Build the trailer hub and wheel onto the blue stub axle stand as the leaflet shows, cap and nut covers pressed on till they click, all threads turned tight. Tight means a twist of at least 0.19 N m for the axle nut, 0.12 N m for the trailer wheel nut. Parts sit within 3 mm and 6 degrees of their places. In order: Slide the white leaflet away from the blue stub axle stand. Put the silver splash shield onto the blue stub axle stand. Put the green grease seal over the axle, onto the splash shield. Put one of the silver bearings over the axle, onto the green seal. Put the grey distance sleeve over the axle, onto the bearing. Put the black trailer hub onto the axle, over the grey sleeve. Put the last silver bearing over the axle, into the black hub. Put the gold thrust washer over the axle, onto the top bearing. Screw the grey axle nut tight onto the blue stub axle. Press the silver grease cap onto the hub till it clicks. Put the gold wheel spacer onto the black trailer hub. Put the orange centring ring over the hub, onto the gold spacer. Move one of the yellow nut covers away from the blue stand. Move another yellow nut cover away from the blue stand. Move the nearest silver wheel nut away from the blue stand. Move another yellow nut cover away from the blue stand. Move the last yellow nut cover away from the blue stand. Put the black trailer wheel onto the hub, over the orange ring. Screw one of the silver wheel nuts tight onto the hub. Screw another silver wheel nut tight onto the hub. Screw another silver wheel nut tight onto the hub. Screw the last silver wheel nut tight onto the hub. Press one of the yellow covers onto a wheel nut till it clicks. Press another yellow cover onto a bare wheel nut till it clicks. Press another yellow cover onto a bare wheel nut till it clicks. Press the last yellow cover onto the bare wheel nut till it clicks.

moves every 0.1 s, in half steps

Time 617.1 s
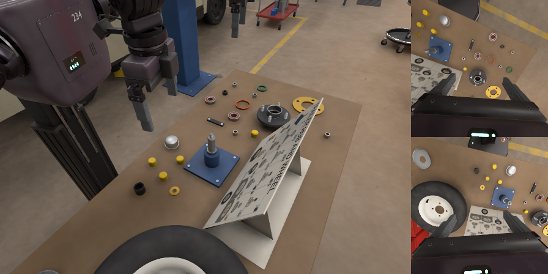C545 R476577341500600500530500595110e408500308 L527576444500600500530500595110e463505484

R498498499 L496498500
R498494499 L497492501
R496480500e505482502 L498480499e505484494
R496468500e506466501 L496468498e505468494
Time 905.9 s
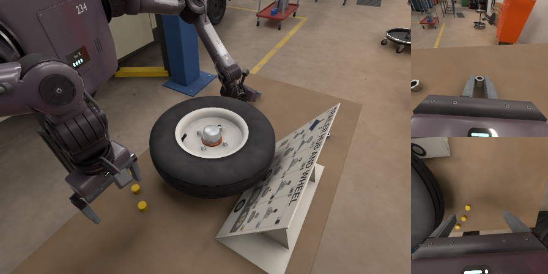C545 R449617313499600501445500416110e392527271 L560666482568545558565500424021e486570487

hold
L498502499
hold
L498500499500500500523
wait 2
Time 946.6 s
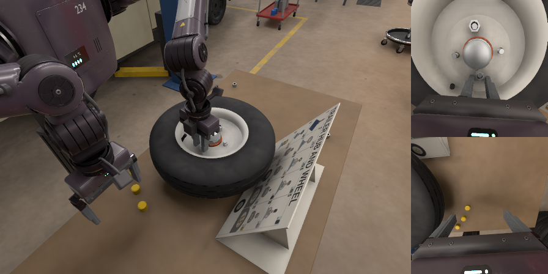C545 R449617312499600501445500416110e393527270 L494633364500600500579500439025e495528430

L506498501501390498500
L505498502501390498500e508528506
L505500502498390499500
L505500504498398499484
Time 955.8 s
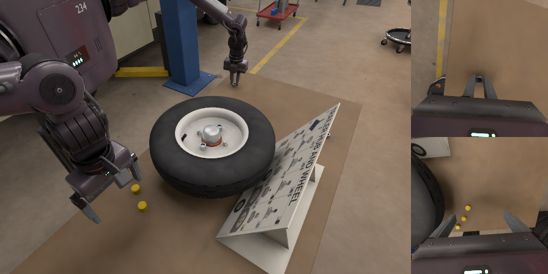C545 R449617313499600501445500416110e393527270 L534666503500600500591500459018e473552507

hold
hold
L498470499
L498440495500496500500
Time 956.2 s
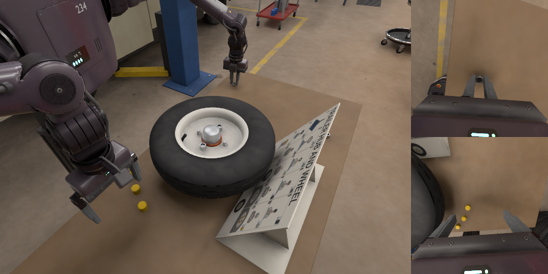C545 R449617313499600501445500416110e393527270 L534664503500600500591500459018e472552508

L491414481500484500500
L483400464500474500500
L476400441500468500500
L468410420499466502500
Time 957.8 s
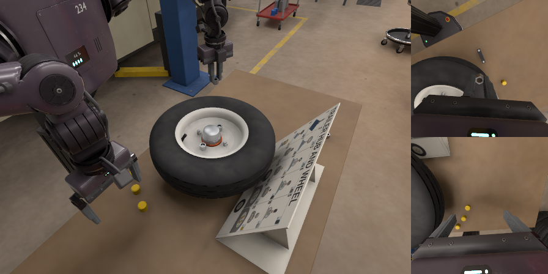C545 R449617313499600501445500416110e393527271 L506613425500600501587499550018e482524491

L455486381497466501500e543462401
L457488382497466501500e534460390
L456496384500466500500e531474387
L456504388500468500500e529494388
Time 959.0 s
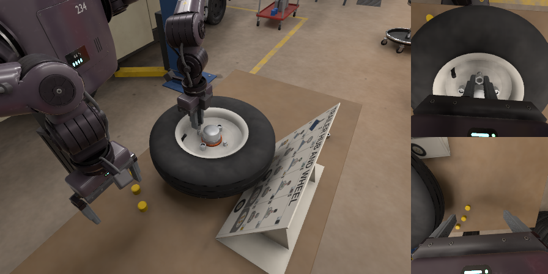C545 R449617313499600501445500416110e393527271 L491627384500600500558500581018e497527450

hold
hold
hold
hold
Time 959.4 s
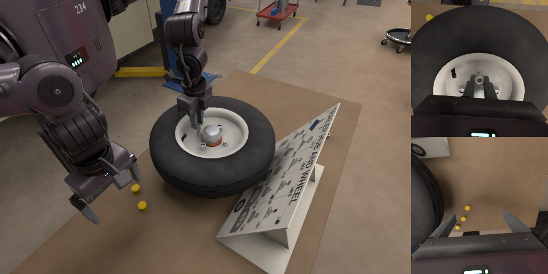C545 R449617313499600501445500416110e392527271 L491627384500600500558500581018e497527451

L500500504
L499502506
L499500506
hold
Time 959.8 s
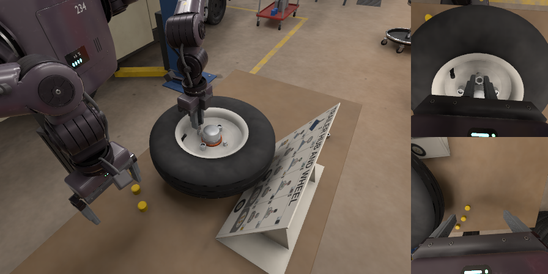C545 R449617313499600501445500416110e393527271 L491627384500600500558500581018e497527451

L499498502
hold
L497500501
L498504499
L498510499
L497514501
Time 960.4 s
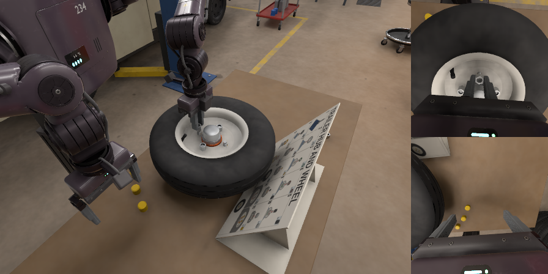C545 R449617313499600501445500416110e393527271 L491629384500600500558500581018e497528450

L499516502
L499512502
L499508502
hold
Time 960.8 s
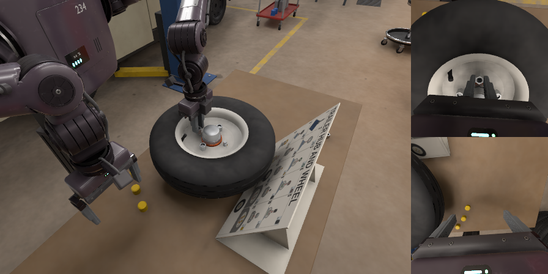C545 R449617313499600501445500416110e393527271 L491631384500600500558500581018e498529450

hold
hold
L499502502500548500500e497488492
L499502502500598500500
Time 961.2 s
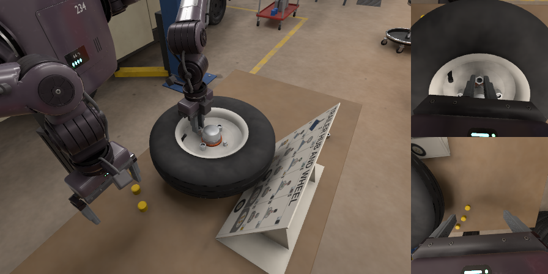C545 R449617313499600501445500416110e393527271 L491631384500600500569500572018e497528449

L501502503500616500500e492474488
L501502503500616500500
L501502503500616500500e490472484
L501502503500618500500
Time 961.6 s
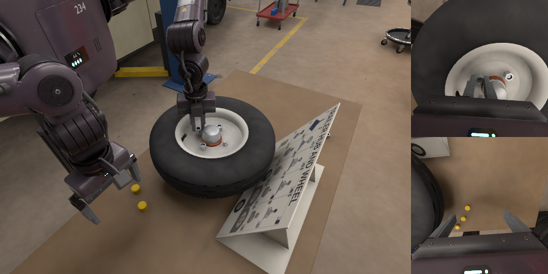C545 R449617313499600501445500416110e393527271 L492631384500600500600500493018e495522447

L501502503498618499500e488472483
L502502501498616499500
L502502501500616500500e496492489
L502502501500618500500
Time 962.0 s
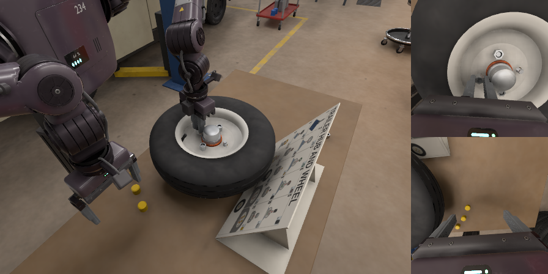C545 R449617313499600501445500416110e393527271 L492632384500600500558500419018e493517444

L502502501498618499500e500502496
L500502500498616499500e503506499
L500502500498616499500e503506499
L500502500498616499500e500500496
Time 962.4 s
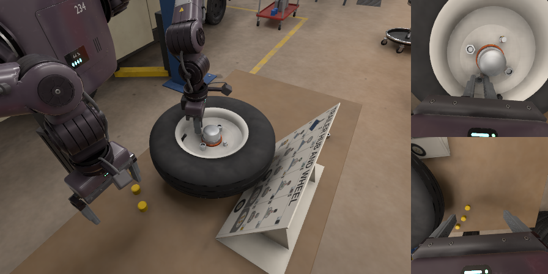C545 R449617313499600501445500416110e393527271 L492632383500600500474500403018e493517443

L500502500498616499500e500502496
L500502500498618499500e500500496
L500502500498616499500e500502496
L498502499500616500500e503506499
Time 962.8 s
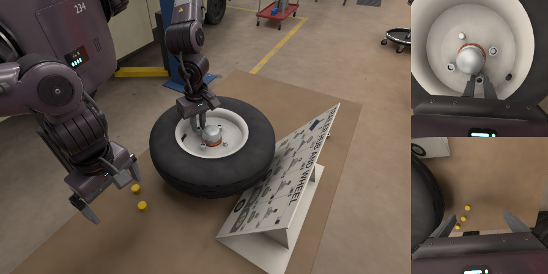C545 R449617313499600501445500416110e393527271 L492632383500600500409500458018e493516443

L498502499500618500500e502504496
L497502501499618502500e501502498
L497502501497616501500e499498497
L497500501498616499500e502504501
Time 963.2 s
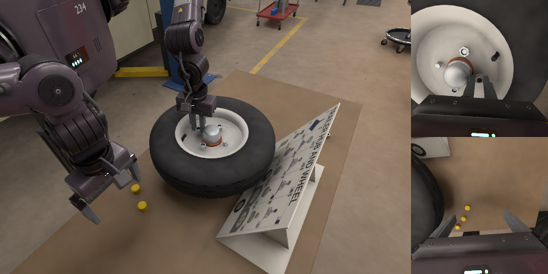C545 R449617313499600501445500416110e393527271 L492632383500600500410500543018e493516442

L499500502500618500500e503504499
L499500502500616500500e502506501
L499500502500616500500
L499502502500608500510
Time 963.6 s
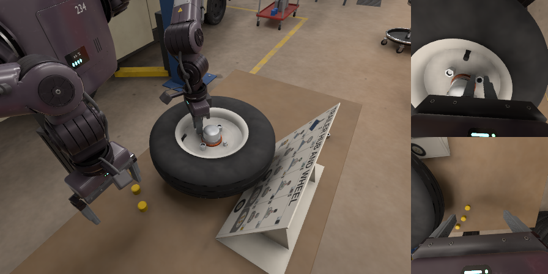C545 R449617313499600501445500416110e392527271 L491632383500600500477500597018e492516442

L499500502500568500505
L499500502500524500500
hold
hold
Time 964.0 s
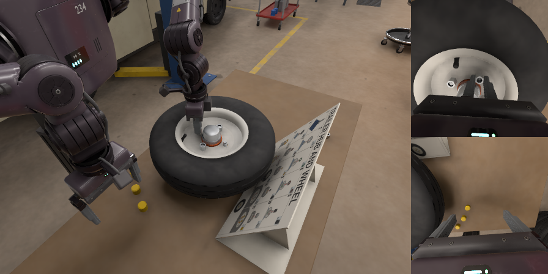C545 R449617313499600501445500416110e393527271 L491632383500600500507500600018e491514441

hold
hold
hold
L498498504500494500500
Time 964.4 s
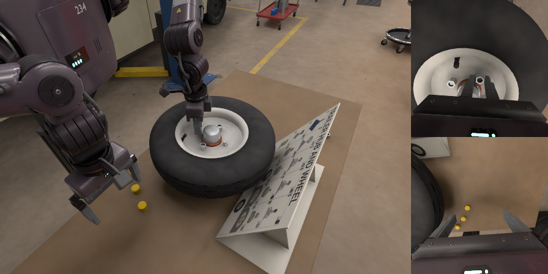C545 R449617312499600501445500416110e392527271 L491632383500600500506500600023e491514441

L498492504500464500500
L498488504500430500500
L498490505500404500500
L496496505500390500500
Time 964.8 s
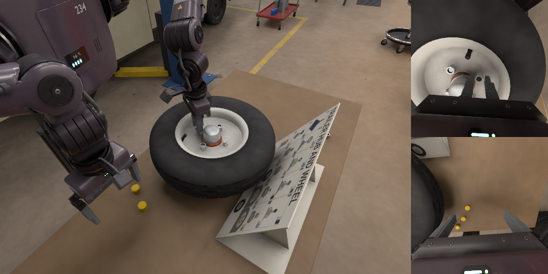C545 R449617313499600501445500416110e392527271 L491630384500600501451499587023e493516444

L498500504498384499500
L499500502498382499500
L498498504500382500500e510524511
L498498504500382500500
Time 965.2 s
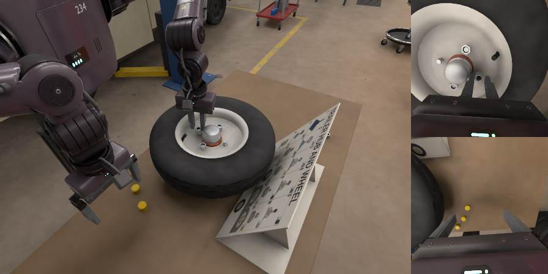C545 R449617313499600501445500416110e392527271 L491630384500600500401500516023e496523448

L497500501500384500500
L497500501500384500500
L498500504500382500500e506524505
L498500504500382500500
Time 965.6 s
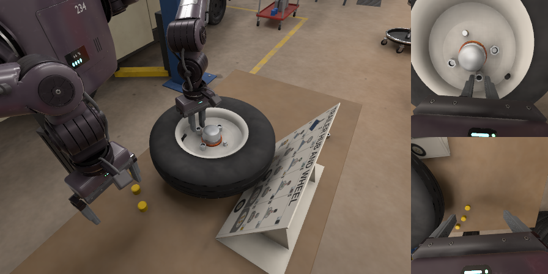C545 R449617313499600501445500416110e393527271 L491630384500600500425500434023e497529450

L499498502501382498500
L498498504500384500500
L499500502500384500500e502506501
L499500502500382500500e499496493
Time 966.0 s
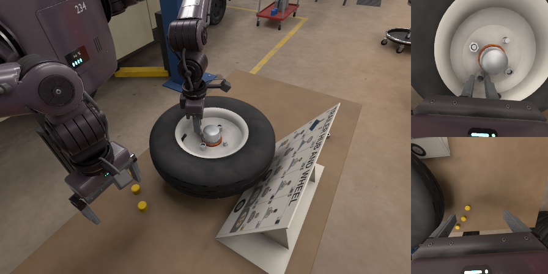C545 R449617313499600501445500416110e393527271 L491630384500600500504500400023e498533452

L499498502501382498500
L497498501500382500500e500502496
L498500504500382500500e500498500
L498498504500382500500e498492495
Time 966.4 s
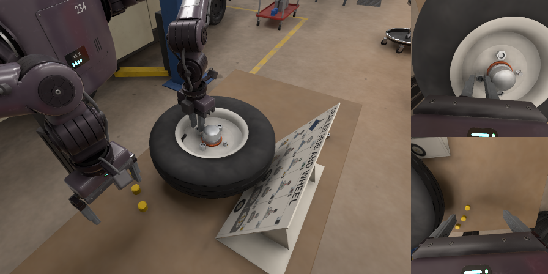C545 R449617312499600501445500416110e392527271 L491630384500600500581500441023e498533452

L498498504500384500500e499496497
L499498502500384500500e501504498
L500500500500382500500e501500498
L503500499500390500500
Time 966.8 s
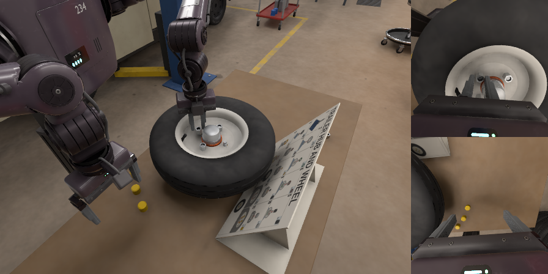C545 R449617313499600501445500416110e392527271 L492630384500600500597500525023e498532451

L502504501500432500500
L501510503500476500486
hold
L497502503
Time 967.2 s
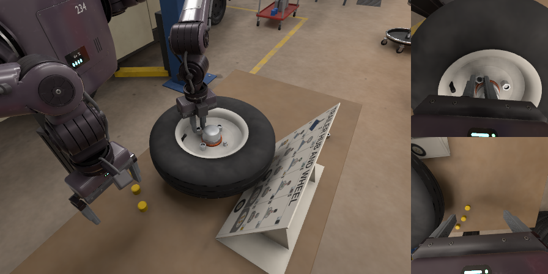C545 R449617313499600501445500416110e392527271 L492632383500600500590500544019e499535451

hold
hold
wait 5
L497500503500548500500e498486495
L497500503500596500500
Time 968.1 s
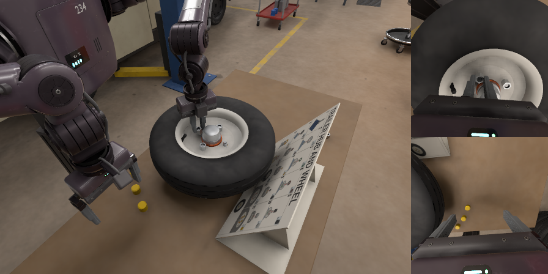C545 R449617313499600501445500416110e392527271 L492632383500600500595500531018e499533451

L497500503500614500500
L498500504500616500500e494474489
L498500504500614500500
L498500504500614500500e492472488
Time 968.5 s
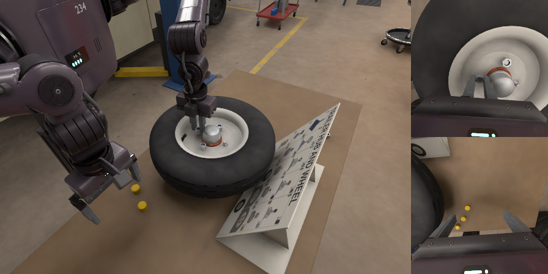C545 R449617313499600501445500416110e393527271 L492632383500600500585500447018e497528449

L499500502500614500500
L499500502500614500500
L499500502500616500500e491472487
L499500502500616500500
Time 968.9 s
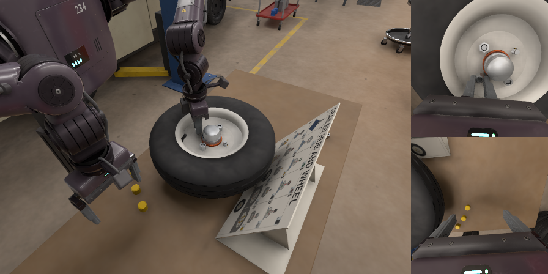C545 R449617313499600501445500416110e393527271 L491632383500600500514500401018e495522446

L499500502500614500500e488472483
L499500502500614500500
L499500502500614500500e494488489
L499500502500616500500
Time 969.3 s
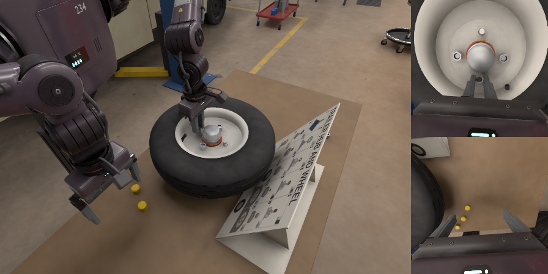C545 R449617313499600501445500416110e393527271 L491632384500600500433500425018e493517443

L500500500499616502500e503504499
L500500500499614502500
L498500499500614500500e502504501
L498500499498616499500e502506501
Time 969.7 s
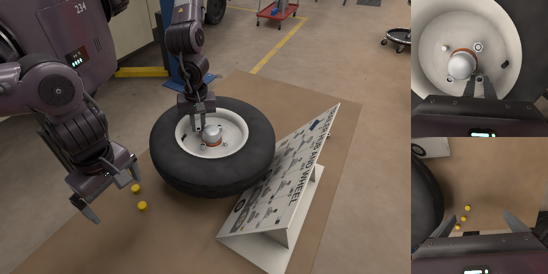C545 R449617313499600501445500416110e393527271 L492632384500600501400500503018e493516443

L498500499499616502500e503504503
L497500501499614502500e501500498
L497500501499614502500e501502498
L497500501500616500500
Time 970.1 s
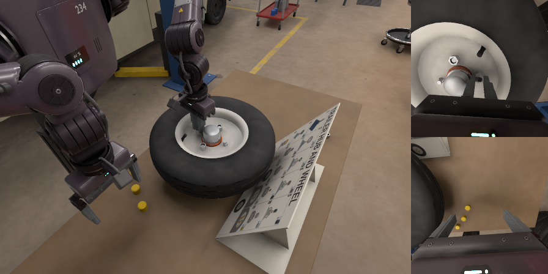C545 R449617313499600501445500416110e392527271 L492632384500600500430500571018e493516443

L497500501500616500500
L497500501499608502510
L497500501499566502505
L497500501500522500500
